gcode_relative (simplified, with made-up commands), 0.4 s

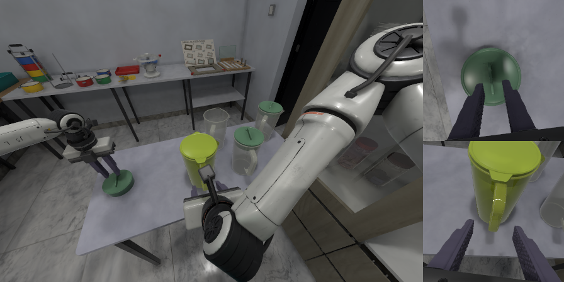R 375 16 941, 69 17 -71, 23 -97 0, 64. L 488 412 855, 0 -1 -100, 34 -94 1, 30. Base. Head 0 43. Camera 153 0 1349, 73 0 -68, 0 -100 0

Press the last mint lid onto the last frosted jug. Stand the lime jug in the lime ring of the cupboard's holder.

T1 G91 G1 X10.9 Y1.7 Z-12.3
T2 G91 G1 X0.5 Y1.7 Z-8.6 A0.3 B0.0 C-0.3 S30.0
